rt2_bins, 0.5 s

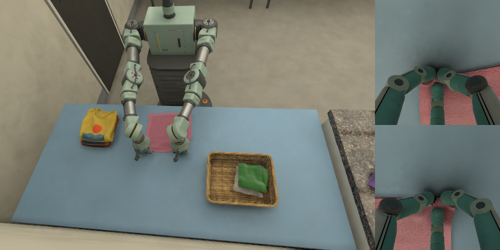R 678 -106 816, 0 0 -100, -50 -86 0, 14, tips 0 -14 147, 13 6 147, -14 8 146. L 676 94 816, 0 0 -100, 39 -92 0, 7, tips 0 8 148, 9 -6 148, -13 -8 146. Base. Camera 1082 226 1835, -49 -10 -87, -8 99 -7

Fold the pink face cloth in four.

0 128 128 129 128 128 128 255 128 133 128 123 125 128 126 129 128 128 128 129 128 128 128 255 128 117 122 115 136 119 139 134 121 128 128 128
